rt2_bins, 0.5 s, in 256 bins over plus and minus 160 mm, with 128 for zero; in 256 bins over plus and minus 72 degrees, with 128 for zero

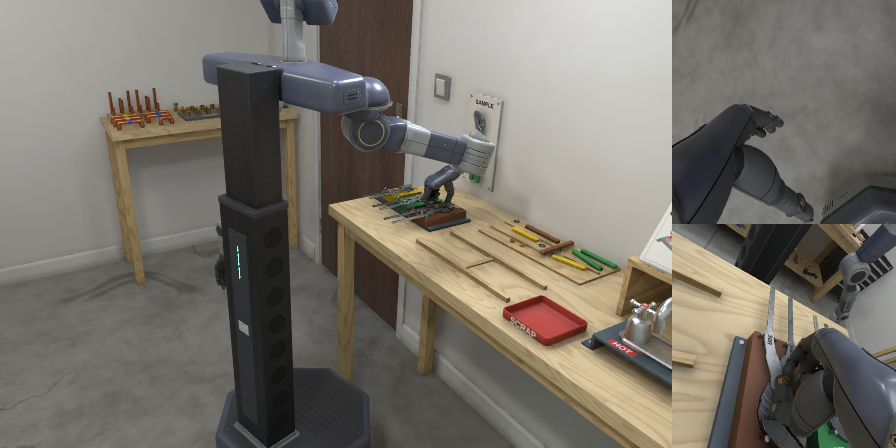R 464 -162 894, -3 3 -100, -83 56 4, 3, tips 18 33 106, 18 58 108, 6 44 73, -10 40 65, -21 39 58. L 107 468 496, -9 -47 -88, -15 -87 48, 96, tips 15 12 123, 21 -106 124, 4 -106 125, -13 -107 122, -28 -104 102. Base. Camera -948 -1185 1612, 63 66 -41, 72 -69 0

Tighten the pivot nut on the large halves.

0 130 127 127 128 128 37 255 127 130 127 128 126 127 128 128 125 128 128 125 128 129 126 128 128 128 128 128 128 0 128 128 128 128 128 128 128 128 128 128 128 128 128 128 128 128 128 128
